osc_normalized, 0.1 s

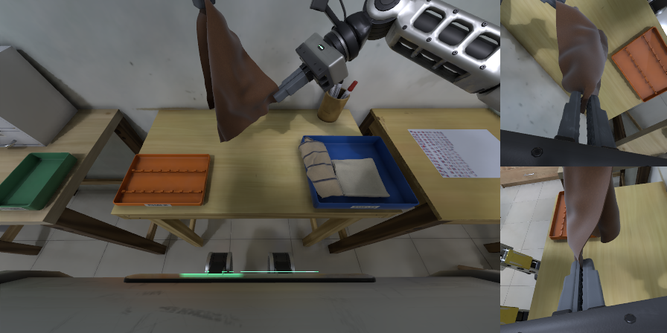R 451 -65 226, -16 76 -63, 98 20 -1, 2. L 475 73 379, 12 -4 -99, -61 79 -10, 9. Base. Head 0 56. Camera 111 0 445, 56 0 -83, 0 -100 0

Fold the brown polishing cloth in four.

[0.005, -0.025, 0.035, -0.072, -0.012, -0.030, 1.00, -0.012, 0.020, -0.013, -0.024, 0.019, 0.085, 0.91, 0.000, 0.000, 0.000, 0.000, 0.000]
